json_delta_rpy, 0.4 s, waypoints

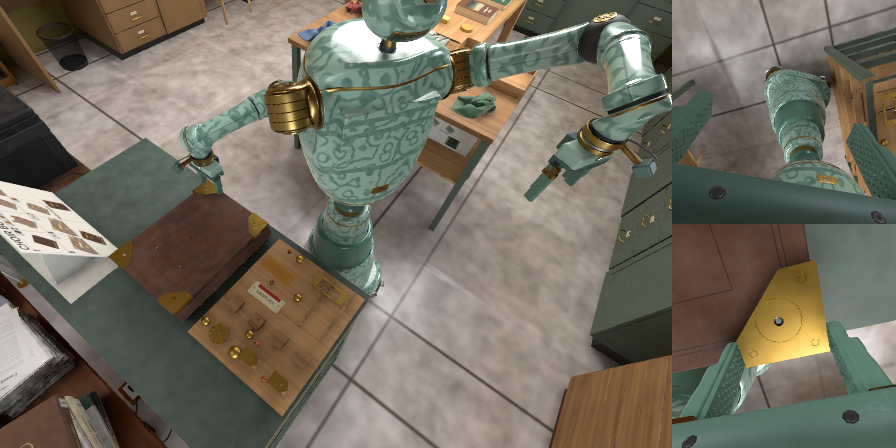R -174 -467 94, 1 -3 -100, -87 -49 0, 68. L 445 194 508, 0 0 -100, 0 -100 0, 110. Base. Camera 638 -447 1008, -46 29 -84, 41 91 8

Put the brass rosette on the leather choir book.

{"right": {"position": {"x": 4.1, "y": -0.7, "z": 5.0}, "rotation": {"roll": 0.0, "pitch": 0.0, "yaw": 0.8}, "grip": 0.75}, "left": {"position": {"x": -0.1, "y": 0.1, "z": 0.0}, "rotation": {"roll": -0.1, "pitch": -0.1, "yaw": 0.0}}}
